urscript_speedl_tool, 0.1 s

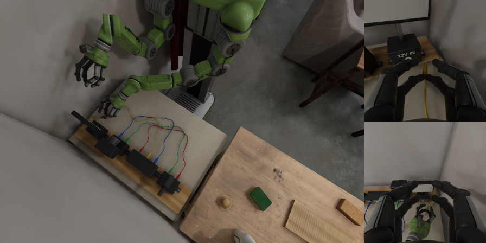R -381 663 426, -49 50 -71, -83 0 56, 27, tips 18 -21 146, 18 21 146, -18 21 147, -18 -21 147. L -406 949 397, -72 50 -48, -56 0 83, 26, tips 18 21 147, 18 -21 147, -18 -9 144, -18 9 144. Base. Camera 1007, 4 93 35, 100 -4 0

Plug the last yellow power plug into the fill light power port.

speedl(in_tool([0.000, 0.000, 0.000, 0.00, 0.00, 0.00]), a=5) # right
rq_move(202) # right
set_thumb([0.000, 0.000, 0.000]) # right
set_index([0.000, 0.000, 0.000]) # right
set_middle([0.000, 0.000, 0.000]) # right
set_ring([0.000, 0.000, 0.000]) # right
speedl(in_tool([0.008, -0.065, -0.015, 0.70, 0.02, -0.39]), a=5) # left
rq_move(203) # left
set_thumb([0.000, 0.000, 0.000]) # left
set_index([0.000, 0.000, 0.000]) # left
set_middle([0.000, 0.000, 0.000]) # left
set_ring([0.000, 0.000, 0.000]) # left
set_base([0.000, 0.000, 0.00])
